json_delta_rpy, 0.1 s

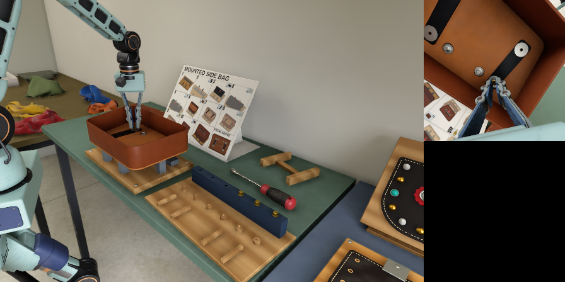R 398 271 106, 0 0 -100, -97 24 0, 10. Base. Camera 276 -727 477, 36 84 -41, 92 -39 2

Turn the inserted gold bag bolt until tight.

{"arm": {"rotation": {"roll": -0.2, "pitch": -0.1, "yaw": -0.1}, "grip": 0.14}}
